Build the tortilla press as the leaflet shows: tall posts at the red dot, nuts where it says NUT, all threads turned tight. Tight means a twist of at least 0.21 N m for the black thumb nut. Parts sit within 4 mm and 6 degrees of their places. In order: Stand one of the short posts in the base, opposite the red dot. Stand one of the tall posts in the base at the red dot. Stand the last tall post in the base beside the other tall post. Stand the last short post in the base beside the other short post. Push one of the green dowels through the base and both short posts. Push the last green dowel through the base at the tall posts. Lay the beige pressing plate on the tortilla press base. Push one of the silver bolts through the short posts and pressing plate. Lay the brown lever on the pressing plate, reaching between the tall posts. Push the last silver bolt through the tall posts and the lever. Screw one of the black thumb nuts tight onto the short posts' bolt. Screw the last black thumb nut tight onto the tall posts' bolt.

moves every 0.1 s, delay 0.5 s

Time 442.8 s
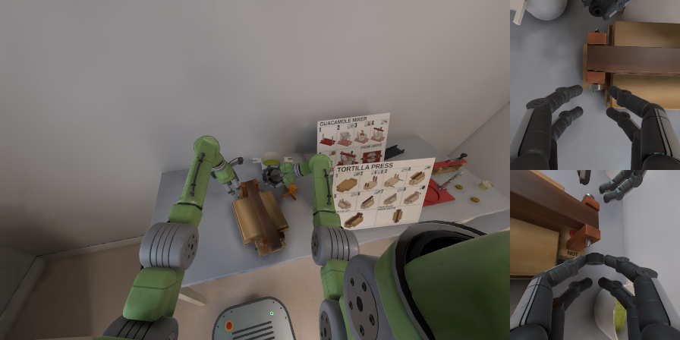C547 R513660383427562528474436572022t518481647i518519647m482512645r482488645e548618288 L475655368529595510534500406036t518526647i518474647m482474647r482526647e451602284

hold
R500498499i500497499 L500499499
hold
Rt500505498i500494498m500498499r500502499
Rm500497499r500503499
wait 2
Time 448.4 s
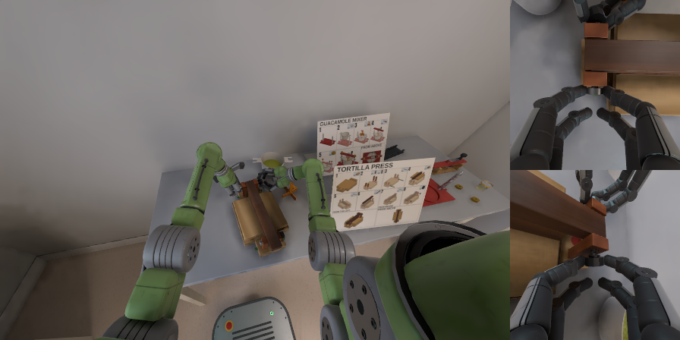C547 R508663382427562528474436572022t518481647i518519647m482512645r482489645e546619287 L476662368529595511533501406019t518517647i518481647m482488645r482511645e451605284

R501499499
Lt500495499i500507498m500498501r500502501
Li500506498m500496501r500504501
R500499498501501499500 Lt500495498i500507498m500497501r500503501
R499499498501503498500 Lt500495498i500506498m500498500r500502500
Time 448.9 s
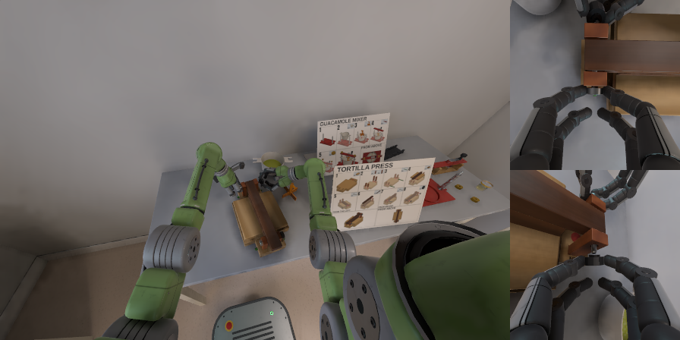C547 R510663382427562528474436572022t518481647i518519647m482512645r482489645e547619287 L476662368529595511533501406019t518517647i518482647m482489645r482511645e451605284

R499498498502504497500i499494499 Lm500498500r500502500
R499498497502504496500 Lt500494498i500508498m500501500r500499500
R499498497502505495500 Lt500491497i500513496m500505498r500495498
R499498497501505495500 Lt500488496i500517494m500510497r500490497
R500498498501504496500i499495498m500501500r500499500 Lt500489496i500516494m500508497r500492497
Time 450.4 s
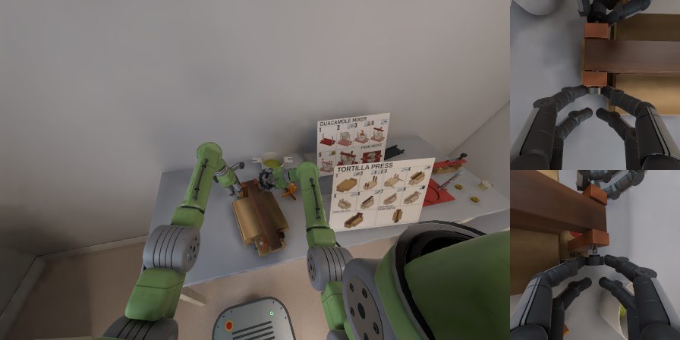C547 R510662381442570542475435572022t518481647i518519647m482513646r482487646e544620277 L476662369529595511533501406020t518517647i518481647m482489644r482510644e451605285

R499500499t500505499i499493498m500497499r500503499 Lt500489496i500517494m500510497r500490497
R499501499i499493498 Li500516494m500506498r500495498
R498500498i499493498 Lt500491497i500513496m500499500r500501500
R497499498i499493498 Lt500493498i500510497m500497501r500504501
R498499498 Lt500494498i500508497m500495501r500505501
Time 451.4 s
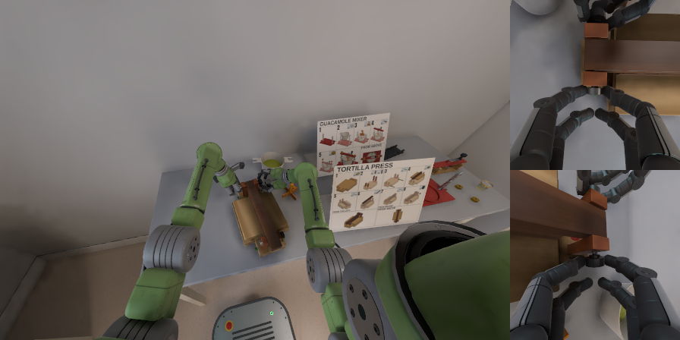C547 R508662381442570542476435572022t518481647i518519647m482511645r482489645e544621277 L476662369529595511533501406019t518517647i518482647m482491644r482508643e451605285

Ri499496499m500502500r500498500 Lt500494498i500509497m500501499r500498499
Ri499496499 Lt500492497i500511496m500504498r500496498
Rt500502500i499496499 Lt500491497i500513495m500506498r500494498
Rt500504499i499493498m500498499r500502499 Lt500489496i500515495m500507498r500494498
Ri499493498m500497499r500503499
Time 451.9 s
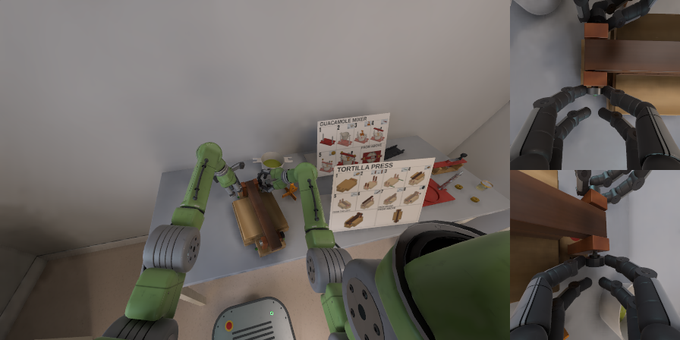C547 R508662381442570542476435572023t518481647i518520647m482513646r482487646e544621277 L476662369529595511533501406020t518517647i518481647m482487645r482513645e451605285

R499500499i499493498 Lt500491497i500513496m500501500r500499500
R498500498i499493498 Lt500493498i500511497m500497501r500502501
R497500498 Lt500494498i500509497m500495501r500504501
R496500497 Lt500495499i500507498m500495502r500505502
R495500497 Li500506498m500495502r500505502
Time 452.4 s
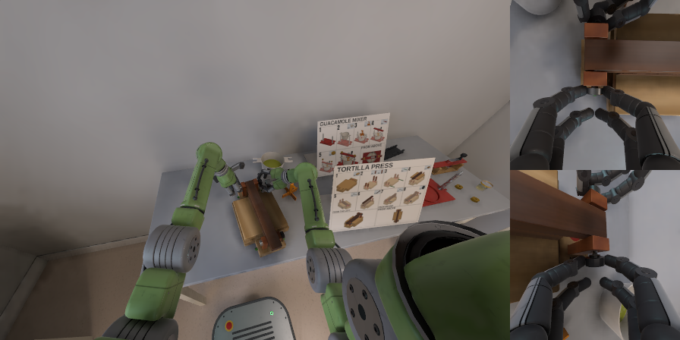C547 R508662381442570542476435572022t518481647i518519647m482514645r482487645e544621277 L476662369529595511533501406019t518517647i518482647m482492643r482507643e451605285

Rt500503499i499494498m500501500r500499500 Lm500497501
Ri499495499r500499501 Lt501495498
Ri499495499m500502501r500498501 Lt501496498i500506498m500498500r500502500
Ri499494498m500500501r500500501 Li500505498
Ri499493498m500499500r500501500 Li500506498m500499500r500501500
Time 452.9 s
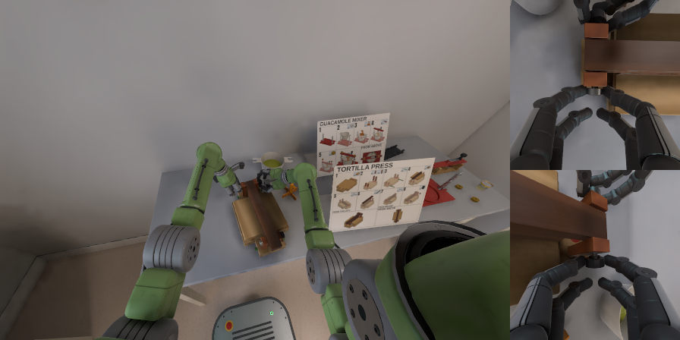C547 R507662380442570543476435572022t518481647i518519647m482512645r482488645e543621276 L476662369529595511533501406020t518517647i518482647m482488645r482511644e451605285

Ri499494498m500499500 Lt500492497i500512496m500506498r500495498
R502500500i499495499m500501500r500499500 Lt500487496i500518494m500512496r500488496
R505500501t500502500i499495499 Lt500483493i500524490m500517492r500483492
R507499501i499496499r500498500 Lt500486495i500519493m500509496r500490496
R506499501i499496498m500502500 Lt500493498i500509498m500496502r500504502
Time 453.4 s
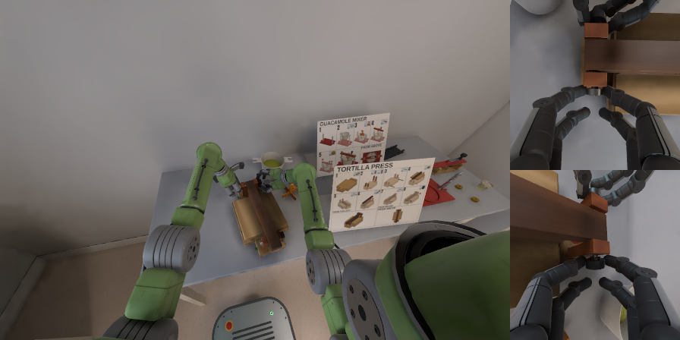C547 R507663380442570542476435572022t518481646i518519647m482513646r482487646e543621276 L476662368529595511533501406020t519517647i518481647m482485645r482514645e451605284

R504499501t500502499i499496499 Lt500497499i500504499m500490504r500510504
Ri499497499 Lt500498499i500503499
Ri499497499 Lt500497499m500493502
Rt500505498i499493498m500497499r500503499 Lt500495499i500504499m500498501r500502501
Ri499493498 Lt500491497i500509497m500504498r500496498
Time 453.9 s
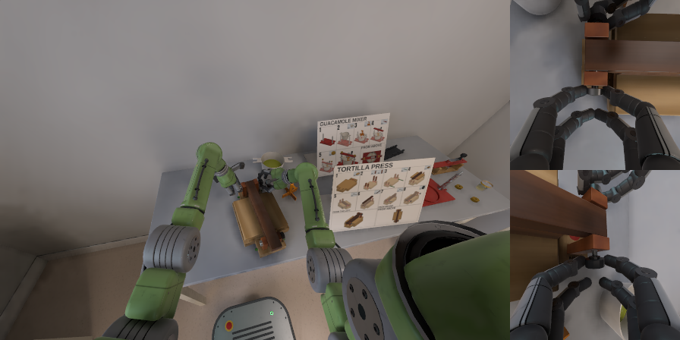C547 R509663381442570542475436572023t518481647i518519647m482513646r482487646e544621277 L476662369529595511533501406018t519516647i518482646m482494642r482506642e451605285

Ri499493498 Lt500488495i500514495m500510496r500490496
R499499499500501499500i499493498m500498500
R499499499501502498500i499493498 Lt500490497i500513496m500505499r500495499
R500499498502503497500i499493498 Lt500491497i500512496m500501500r500499500
R500499497502504496500i499494498 Lm500499500r500501500
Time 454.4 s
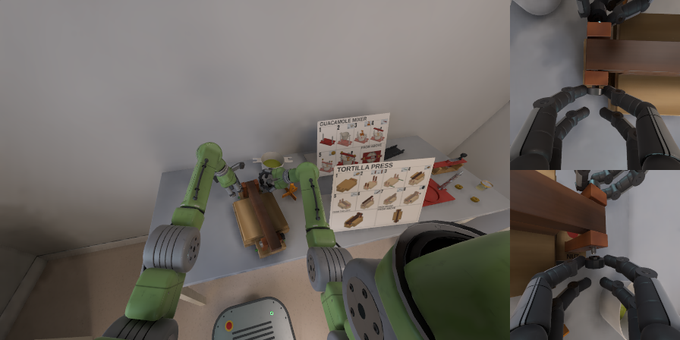C547 R510663381442570542475435572022t518481646i518519647m482514645r482487645e544621277 L476662369529595511533501406020t518518648i518482647m482484646r482515646e451605285

R500498497501504495500i499494498 Lt500492497i500509497m500497501r500503501
R500498498501504495500i499494498 Lt500494498i500508498m500496502r500504502
R500498498502504496500i499494498 Li500506498m500495502r500505502
R499499498502504496500i499494498
R500498498502504496500i499494498 Lt500495498i500506498
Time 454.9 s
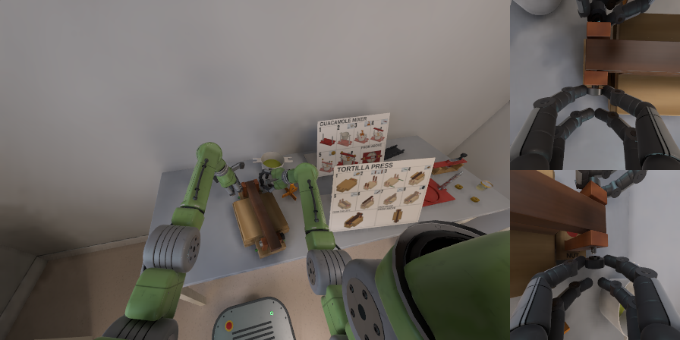C547 R510663381446571545476435572022t518481646i518519647m482511645r482489645e544621276 L476662368529595511533501406019t518517647i518482647m482492643r482507643e451605285

R500498498501504496500i499494498
R500498497501503496500i499494498 Lt500493497i500509497m500502499r500498499
R498498498501502497500i499494498 Lt500491497i500512496m500505498r500495498
R497500497i498494498 Lt500489496i500515495m500507497r500493497
R497500497i498494498 Lt500488496i500517494m500508497r500492497
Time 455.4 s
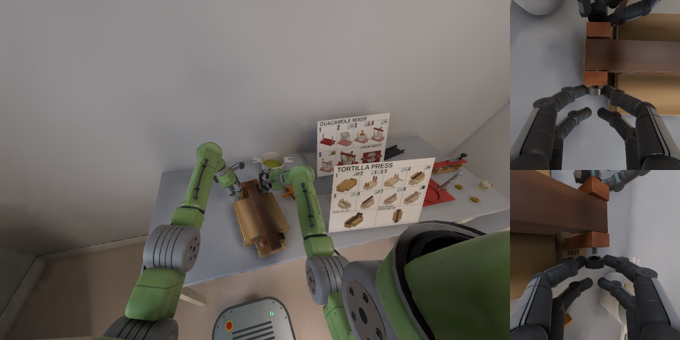C547 R510662381455573551476435572022t518481646i518519647m482511645r482489645e543621272 L476662369529595511533501406020t518517647i518481647m482487645r482512645e451605285

R498499497i498494498 Lt500489496i500516494m500505498r500495498
R498498499i498494498 Lt500490497i500514495m500501500r500499500
R498499500i498494498 Lt500492497i501512496m500498501r500502501
Ri498494499 Lt500493498i501509497m500496502r500503502
R499501499i498494499 Lt500494498i501508498m500495502r500505502
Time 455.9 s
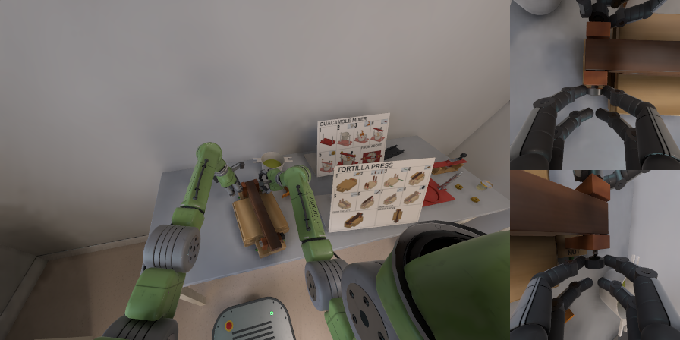C547 R510662380461575553476436573022t518481646i518519647m482511645r482489645e542621270 L476662369529595511533501406019t518517647i518482647m482492643r482508643e451605285

R498500498i498494499 Lt500495498i501506498m500495501r500505501
R497499498i498493498 Lm500496501r500505501
Ri498493498 Lt500496499i501505499m500497501
Ri498493498 Lt500493498i501509498m500501500r500499500
R499499498i498493498 Lt500490496i501514495m500507497r500493497
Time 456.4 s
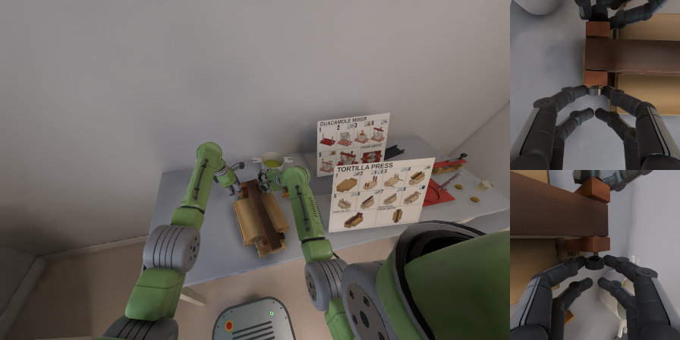C547 R509662380461575553476435572022t518481646i518519647m482511645r482489645e542621270 L476662369529595511533501406019t518517647i518482647m482491644r482508644e451605285

Ri498493498 Lt500488495i501517494m500510496r500490496
R500499499i498493498r500501500 Lt500490496i501514495m500505498r500495498
R503499500i498492498 Lt500491497i501512496m500501500r500499500
R506499501i498492498 Lt500492497i501511496m500498501r500502501
R505499501t501504499i498493498r500499500 Lt500493497i501510496m500497501r500503501
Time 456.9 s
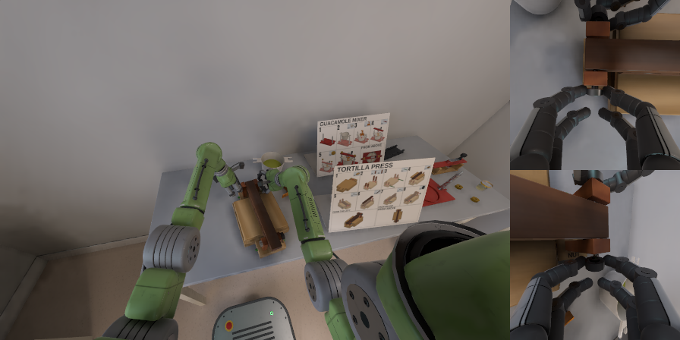C547 R509662380461575554476435572022t518481646i518519647m482511645r482489645e542621269 L476662369529595511533501406019t518517647i518482647m482487645r482513645e451605285

Ri498494498r500499500 Lt500494498i501509497m500496501r500504501
Ri498494498m500501500 Li501508497m500496501r500504501
Rt500504499i498495498r500499500 Lt500492497i501512496m500501500r500499500
Rt500503499i498495498 Lt500489496i501516494m500506498r500494498
Rt500504499i498495498 Lt500487495i501518493m500509497r500491497
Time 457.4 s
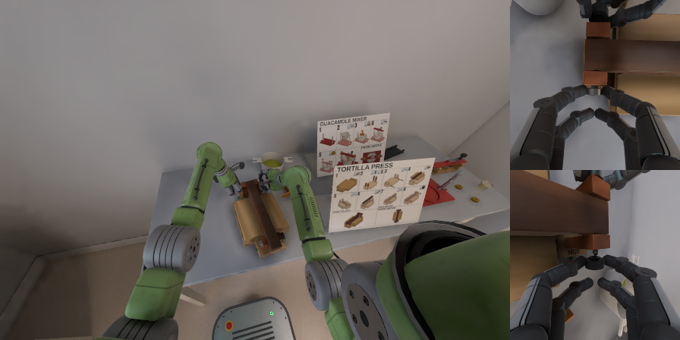C547 R510662380461575553476435572022t518481646i518519647m482511645r482490645e542621270 L476662369529595511533501406019t518517647i518482647m482492643r482508643e451605285

Rt500505499i498494498 Li501517494m500506498r500494498
R500499498501500498500i498494499r500501500 Lt500489496i501515494m500502499r500498499
R500497498501501497500i498494499 Lt500491497i501512496m500499500r500501500
R499496498502502496500t500504499i498494498 Lt500493498i501510497m500497501r500503501
R499497498502502495500i498493498 Lt500494498i501508498m500496502r500504502
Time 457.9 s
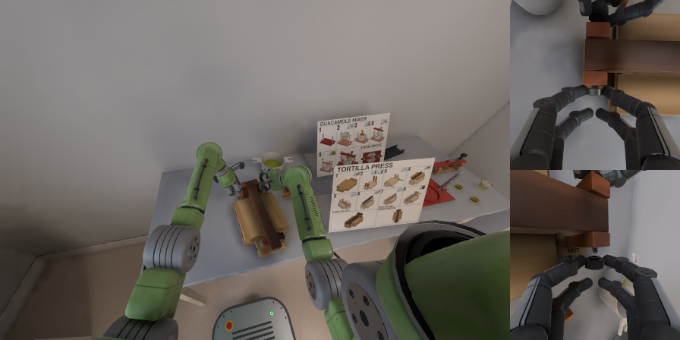C547 R511662380461575553476435572022t519480647i518519647m482512645r482488645e542621270 L476662369529595511533501406019t518517647i518482647m482492643r482508643e451605285

R500498498501501495500i498494498r500499500 Li501508498m500496502r500504502
R499497498501501496500t500503499i498495499 Li501508498
R498498498i498496499m500502501r500498501 Lt500495499i501507498m500497501r500503501
R497499498t500502499i499496499r500498501 Li501507498
R497499497i499496499r500498501 Li501507498
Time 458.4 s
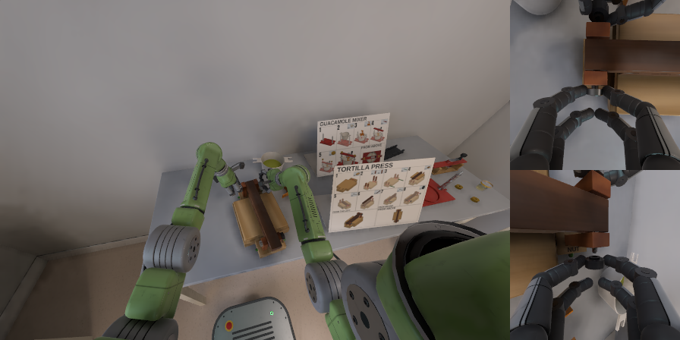C547 R511661380465575556474435572022t519481647i518519647m482512645r482489645e542621269 L476662369529595511533501406019t518517647i518482647m482492643r482508643e451605285

R498498497i499496499 Li501506498m500498500r500502500
R498499499i499497499m500501500 Lt500496498i501505498
Ri499497499r500499500 Li501505499m500498501r500502501
Ri499496499 Li501505499
R499500499t500504499i499495499m500499500r500501500 Lt500493498i501510497m500503499r500497499
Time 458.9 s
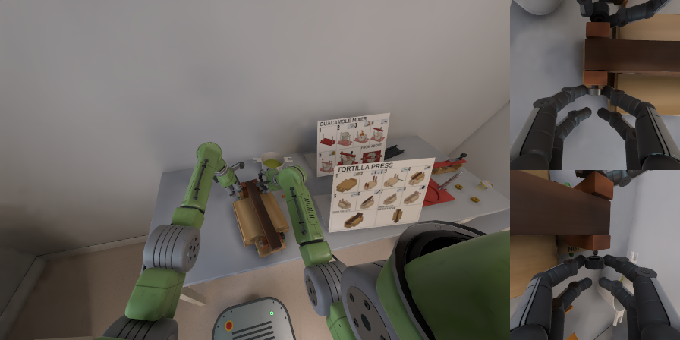C547 R510661380469576557472436571023t519480647i518519647m482513646r482487646e541621268 L476662369529595511533501406020t518517648i518481647m482487645r482512645e451605285

R498500498t500505498i499493498m500497499r500503499 Lt500490496i501515494m500509496r500491496
R497499498i499494498 Lt500489496i501516494m500510496r500490496
Ri499494498 Li501515495m500506498r500494498
Rt500504499i499494498 Lt500490497
Lt500491497i501512496m500499500r500501500
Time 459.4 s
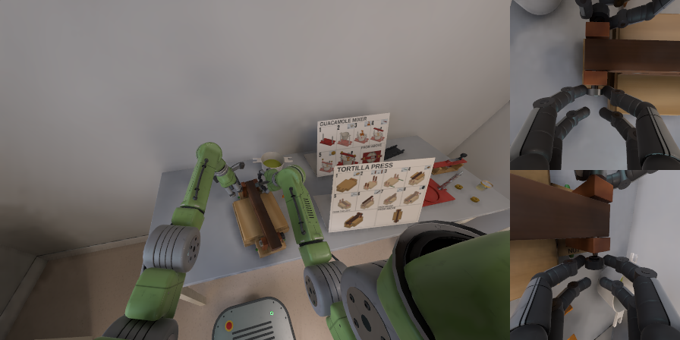C547 R509661379469576557472436571023t519480647i518519647m482514646r482486646e541621268 L476662369529595511533501406020t518517647i518481647m482485646r482515646e451605285

Lt500493498i501510497m500498501r500502501
Ri500493498 Lt500494498i501508498m500495502r500505502
R503499500m500499500r500501500 Lt500495498i501506498m500495502r500505502
R507499501i500494498 Lm500495502r500505502
Rm500501500r500499500 Lt500496499i501505498m500496501r500504501
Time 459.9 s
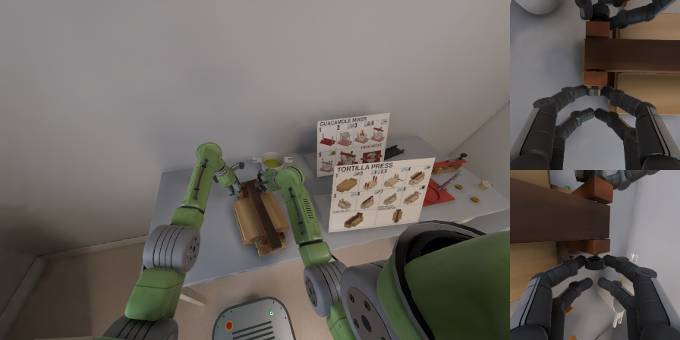C547 R509661379469576557472436571022t519481646i518519647m482512645r482489645e541621268 L476662369529595511533501406019t518517647i518482647m482493643r482507643e451605285

Rt500503499i500495498 Lt500494498i501508497m500500499r500500499
R500499499i500496499m500502501r500498501 Lt500492497i501512496m500504498r500495498
Lt500490496i500514495m500507497r500493497
Rt500505499i500494499m500499500r500501500 Lt500488496i500517494m500509497r500491497
Ri500494498 Lt500488495i500518493m500508497r500493497
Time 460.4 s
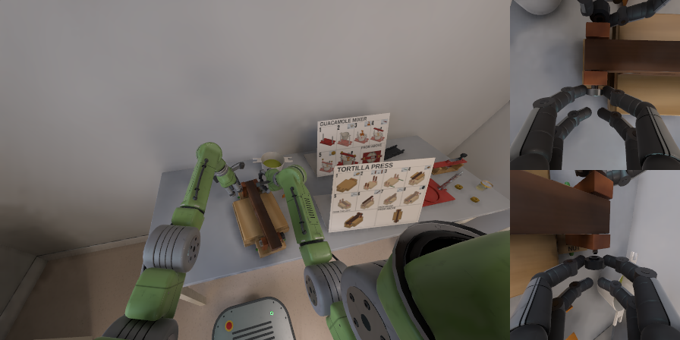C547 R511661380469576557472436571022t519481647i518519647m482511645r482489645e541621268 L476662369529595511533501406020t518517647i518481647m482487645r482512645e452605285

R500499499 L500499499t500489496i500517494m500504499r500496499
R501498499t500503499m500501500r500499500 L502499499t500490496i500514495m500501500r500499500
Ri500495499e500506501 Lt501492497i500512496m500498501r500502501e500507504
Ri500496499m500502500r500498500 L501499499t501493498i500510497m500497501r500503501e500507504
Rt500503499 Lt500497499i500505499m500492503r500508503
